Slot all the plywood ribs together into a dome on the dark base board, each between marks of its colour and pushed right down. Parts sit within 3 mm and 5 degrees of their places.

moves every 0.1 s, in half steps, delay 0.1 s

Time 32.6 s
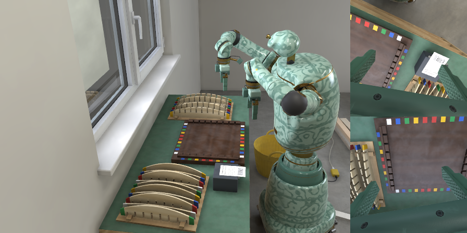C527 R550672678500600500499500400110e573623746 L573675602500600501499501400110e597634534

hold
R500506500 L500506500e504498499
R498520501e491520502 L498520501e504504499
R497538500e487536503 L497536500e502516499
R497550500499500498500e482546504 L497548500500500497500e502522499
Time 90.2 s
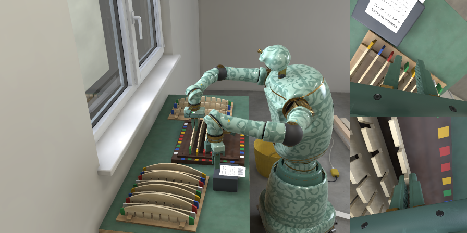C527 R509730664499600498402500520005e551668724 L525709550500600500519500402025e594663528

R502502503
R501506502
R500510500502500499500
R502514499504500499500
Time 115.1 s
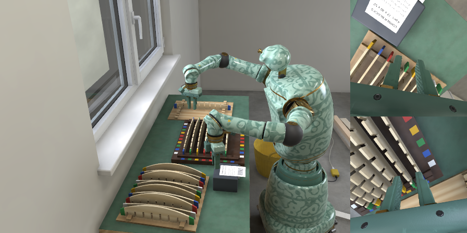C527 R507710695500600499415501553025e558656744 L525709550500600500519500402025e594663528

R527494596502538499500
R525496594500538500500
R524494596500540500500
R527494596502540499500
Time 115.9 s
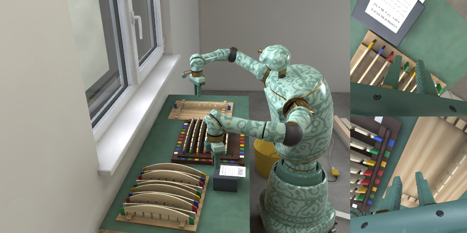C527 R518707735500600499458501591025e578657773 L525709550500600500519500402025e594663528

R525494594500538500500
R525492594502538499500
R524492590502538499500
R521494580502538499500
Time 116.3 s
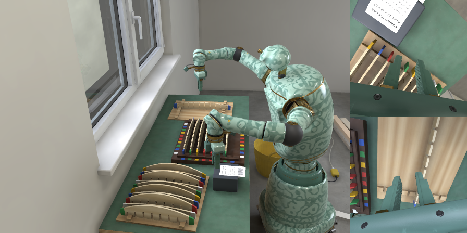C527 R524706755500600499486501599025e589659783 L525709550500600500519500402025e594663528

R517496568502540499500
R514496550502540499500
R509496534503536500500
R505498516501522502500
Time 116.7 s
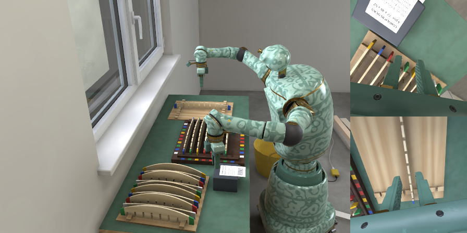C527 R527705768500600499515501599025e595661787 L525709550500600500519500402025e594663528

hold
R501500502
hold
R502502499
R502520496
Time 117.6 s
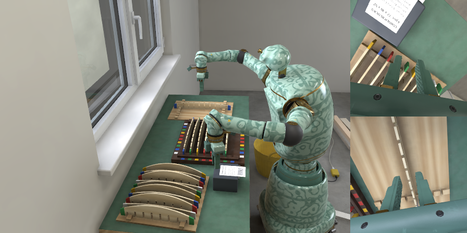C527 R527716768500600500521500598025e596665788 L525709550500600500519500402025e594663528

R499592488
R499580493
R499568496
R500550497
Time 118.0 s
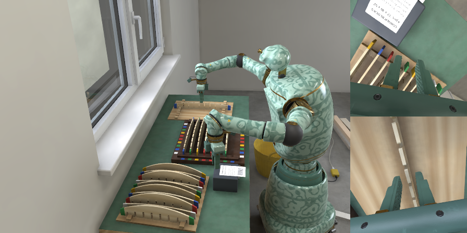C527 R527735766500600500521500598025e595672788 L525709550500600500519500402025e594663528

R502534499
R502516499
hold
hold
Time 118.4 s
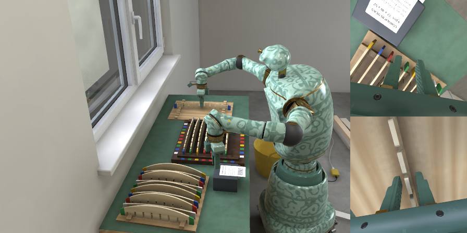C527 R527741766500600500521500598025e594675788 L525709550500600500519500402025e594663528

R501498502500500500475
hold
hold
hold
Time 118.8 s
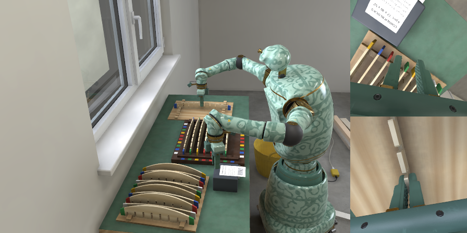C527 R527741766500600500521500598005e594675788 L525709550500600500519500402025e594663528

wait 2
R502480499e499484498
R502458499e506480501
R500434500e506480501
R503420500e502476499
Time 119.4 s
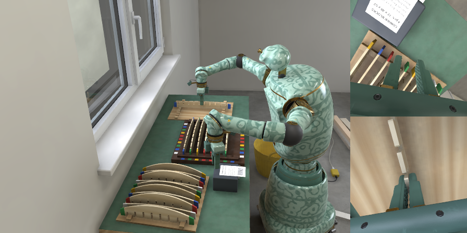C527 R527737766500600500521500598005e595673788 L525709550500600500519500402025e594663528

R506410488e503466498
R512412470500496500500
R520428444500484500500
R525450425500470497500
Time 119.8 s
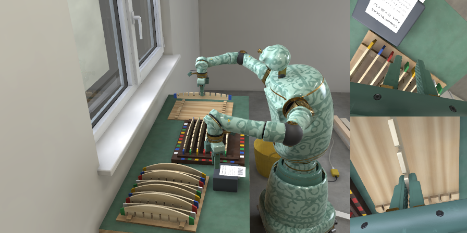C527 R528719763499600500520500598005e596667788 L525709550500600500519500402025e594663528

R528472412500462497500
R532486407499460498500
R532494404500460500500
R532498404500462500500
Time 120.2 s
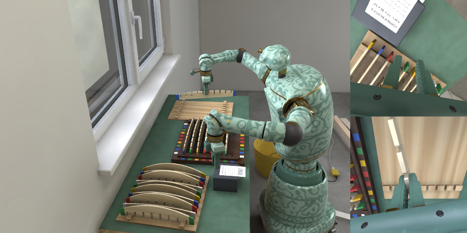C527 R532713748500600500499500600005e593663786 L525709550500600500519500402025e594663528

R532500404499462498500
R532500404497460500500
R532498404497460500500
R532500404499462498500
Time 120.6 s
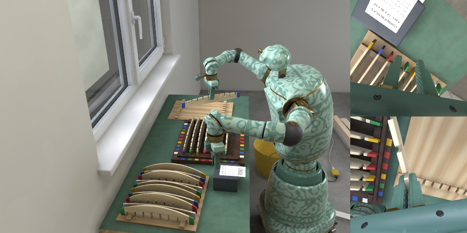C527 R539712725500600501467499594005e585661781 L525709550500600500519500402025e594663528

R532500404499462498500e452482454
R532500404497460500500e451484447
R532500404498460501500e450486442
R533500403498460501500e448488434
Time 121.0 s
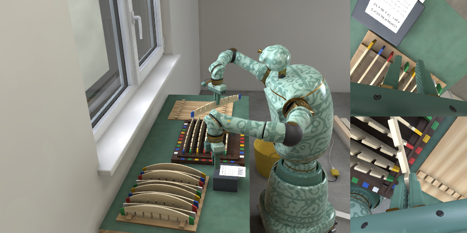C527 R546712705500600500442500581005e575657771 L525709550500600500519500402025e594663528

R532500404499462498500e450490430
R531500403499462498500
R532500404497462500500
R532500404497460500500
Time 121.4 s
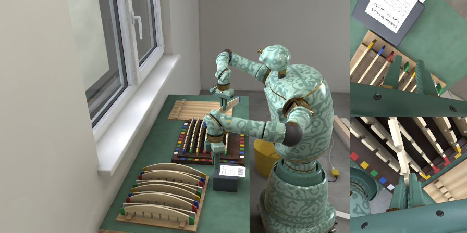C527 R552712685500600501421500562005e564654755 L525709550500600500519500402025e594663528

R532506404497460500500
R530514405499462498500
R528532412497460500500
R524550423497462500500
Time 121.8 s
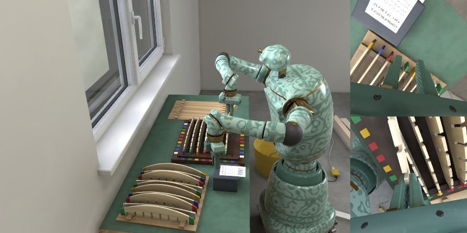C527 R558713667501600500408500540005e557654736 L525709550500600500519500402025e594663528

R516562452497476500500
R507562477
R504550492
R502536499
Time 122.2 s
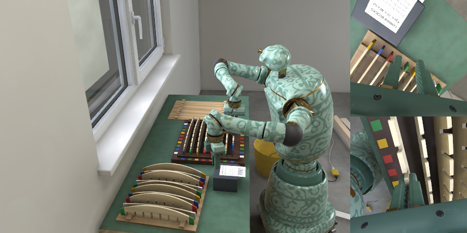C527 R562725654501600500402501519005e553660725 L525709550500600500519500402025e594663528

R502518499
hold
R501500502
hold
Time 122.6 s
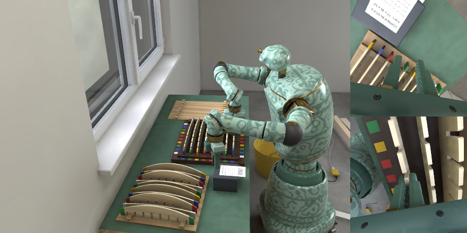C527 R562730653501600499402501519005e552663724 L525709550500600500519500402025e594663528

hold
hold
R500502497
R501506494498500501500
R501510494497500502500
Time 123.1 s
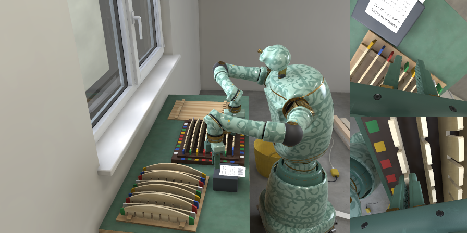C527 R562731653501600499402501519005e552663724 L525709550500600500519500402025e594663528

R502510499496500501500
R501508502
R501506504
R501504504498500501500
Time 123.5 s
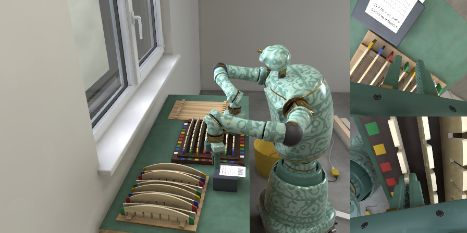C527 R562733653500600497402501519005e552665725 L525709550500600500519500402025e594663528

R502504503
R501506502502500499500
R501510502504500499500
R500512500
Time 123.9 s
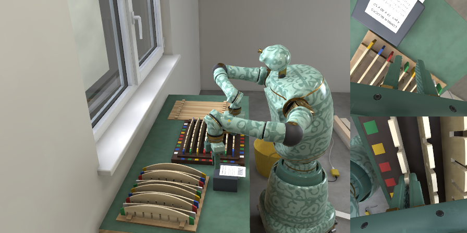C527 R562734653500600497402501519005e551666725 L525709550500600500519500402025e594663528

R502514499504500499500
hold
hold
hold
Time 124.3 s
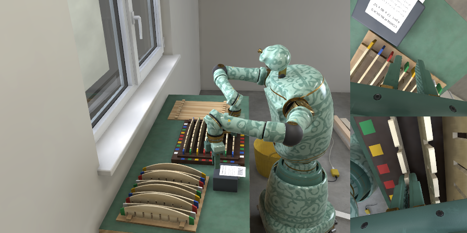C527 R562736653501600500402501520005e551667723 L525709550500600500519500402025e594663528

hold
R501500502500500500520
hold
hold
R502498499
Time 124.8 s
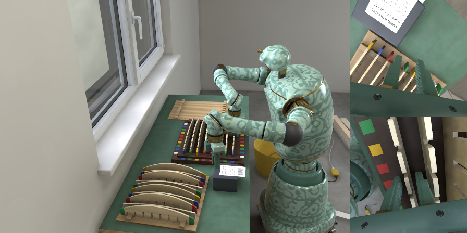C527 R562737653501600500402501520025e551667723 L525709550500600500519500402025e594663528

R502494499
R502474499
R501450502
R501422502
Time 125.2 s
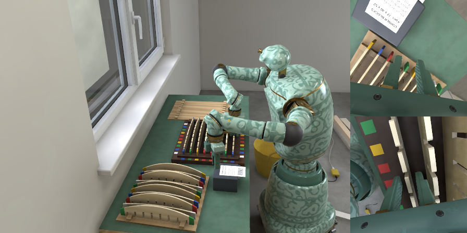C527 R562735653501600500402501520025e551666723 L525709550500600500519500402025e594663528

R500402503
R492398516
R483406536
R468434566
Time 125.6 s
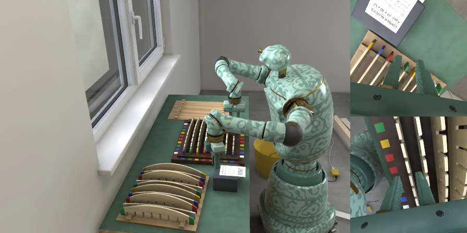C527 R561716654500600499402500520025e554654726 L525709550500600500519500402025e594663528

R455464588
R449484601
R447496602
R446500603
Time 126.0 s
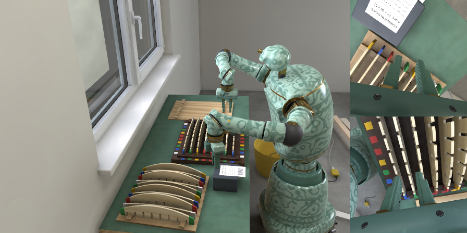C527 R552706671501600499402501520025e560649743 L525709550500600500519500402025e594663528

R447502602
R447502605
R447502605
R446502603
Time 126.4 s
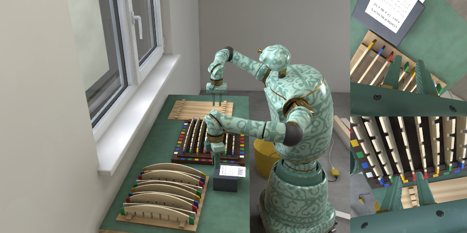C527 R541706693501600499402501520025e568651760 L525709550500600500519500402025e594663528

R446502603
R446502603
R446502603
R446502603
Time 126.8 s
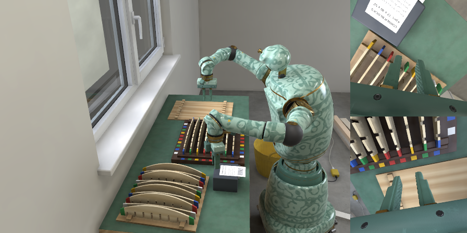C527 R530706715501600499402501520025e576653770 L525709550500600500519500402025e594663528

R446502603
R451502596
R457502584
R466502564
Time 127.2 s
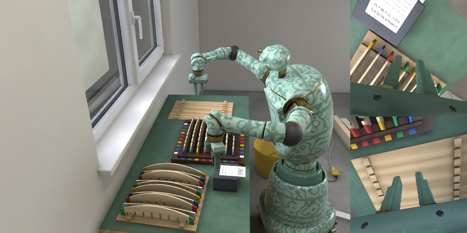C527 R519707736501600499402502520025e580655774 L525709550500600500519500402025e594663528

R477502546
R488502524
hold
hold
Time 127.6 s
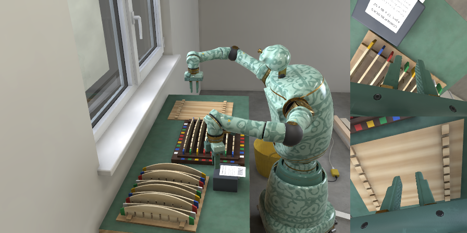C527 R514707746501600499402501520025e580655774 L525709550500600500519500402025e594663528

hold
B500503496
B501511486
B503523471
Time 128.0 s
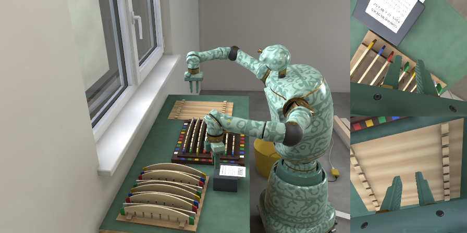C527 R514707746501600500402501520025e580655774 L524709550500600500519500402025e593663528

B506535456
B508544443
B509551434
B509554430
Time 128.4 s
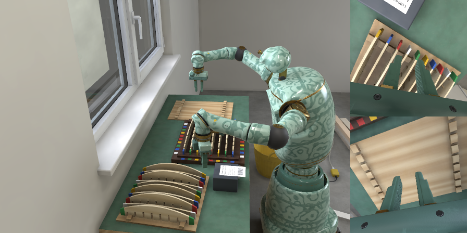C527 R523707750501600500405501532025e592655770 L510709554500600500507500400025e575663523

B509555429
B509554431
B508548439
B507540448
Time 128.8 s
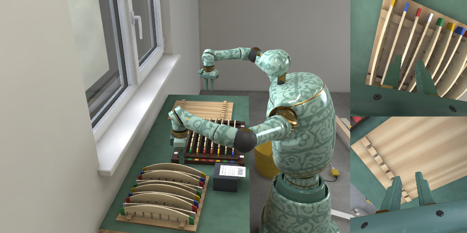C527 R540707753501600500414501550025e612655758 L487709564500600500486500401025e545663521

B505530461
B502518477
hold
R503498500
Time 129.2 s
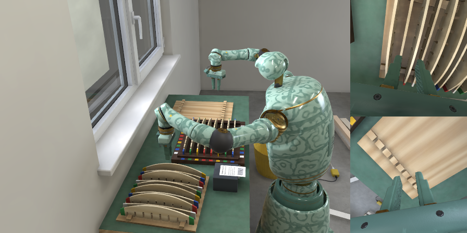C527 R550707753501600500420501561025e622655750 L474709572500600500474500403025e527663523

hold
hold
hold
hold
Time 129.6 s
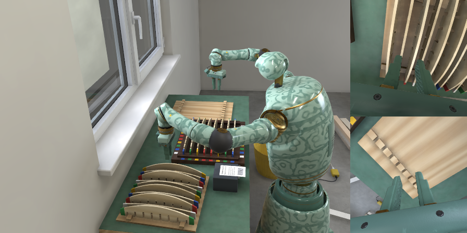C527 R550707753501600499420501561025e622655750 L474709572500600500474500403025e527663522

hold
hold
L501516494
L502536486
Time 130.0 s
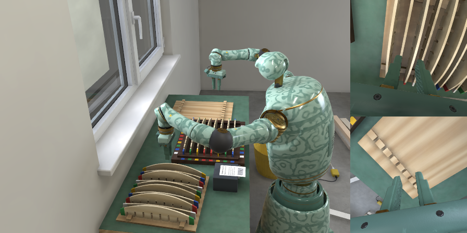C527 R550707753501600499420501561025e622655750 L474709572500600500474500403025e527663522

L502558480500498500500
L501570479
L501568484
L501558492
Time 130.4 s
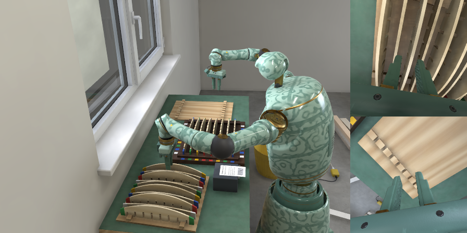C527 R550707753501600499420501561025e622655750 L474722568501600500475500403025e528668520

L503542498
L502530499
L502514499
hold
